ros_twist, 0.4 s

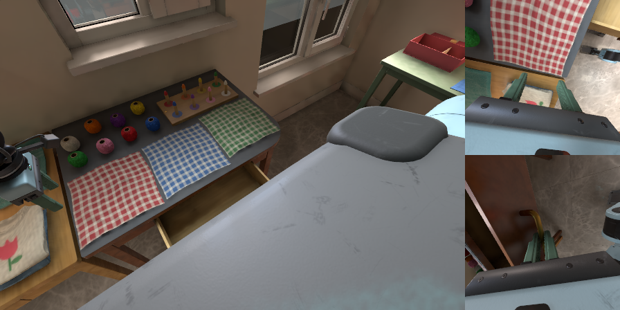R 203 -176 671, 58 0 -82, -82 0 -58, 10. L 575 190 904, -1 -1 -100, -100 0 1, 60. Base. Head -35 53. Camera 140 -43 1368, 49 -34 -80, -58 -82 0

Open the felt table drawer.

right_twist: {linear: {x: 0.000, y: 0.000, z: 0.000}, angular: {x: 0.00, y: 0.00, z: 0.01}}
right_gripper: {position: 0.025}
left_twist: {linear: {x: 0.000, y: 0.000, z: 0.000}, angular: {x: 0.00, y: 0.00, z: 0.00}}
left_gripper: {position: 0.060}
cmd_vel: {linear: {x: 0.000, y: 0.000}, angular: {z: 0.000}}
head: {pan: 0.00, tilt: 0.00}
